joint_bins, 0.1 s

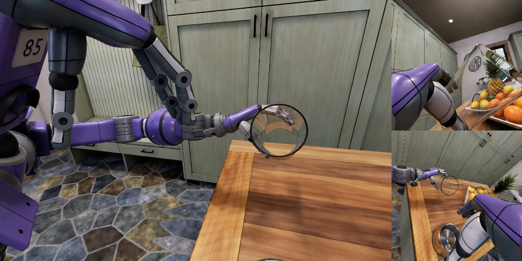R joints 58 128 23 104 128 -89 25, 330 -314 358, 0 0 -100, 100 0 0, 96, tips 15 -12 123, 21 106 124, 4 106 125, -13 107 122. L joints 111 9 -72 77 2 -27 95, 692 -187 184, 49 -72 -48, -65 7 -76, 81, tips 14 6 124, 20 -90 125, 4 -90 126, -13 -90 122. Torso joints 345. Camera 306 -535 441, 38 82 -42, 89 -45 -7

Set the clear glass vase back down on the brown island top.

128 128 128 128 128 128 128 255 128 128 128 128 128 128 128 128 128 128 128 128 126 131 132 127 137 129 132 175 128 128 128 128 128 128 128 128 128 128 128 128 128
